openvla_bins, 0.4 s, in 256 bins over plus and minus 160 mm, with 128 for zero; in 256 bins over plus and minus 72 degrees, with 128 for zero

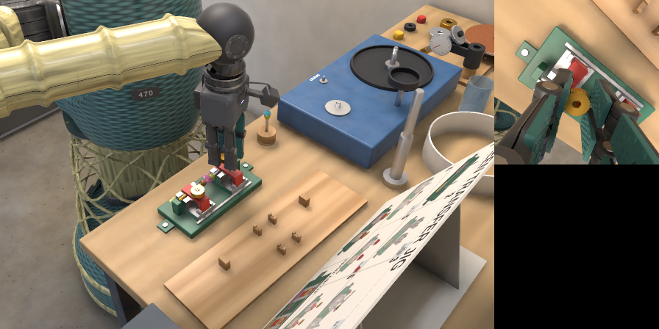R -37 -21 893, -2 73 69, -34 64 -69, 21. Camera 697, 1 -73 -68

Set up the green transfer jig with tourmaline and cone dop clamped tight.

134 129 135 128 119 119 25
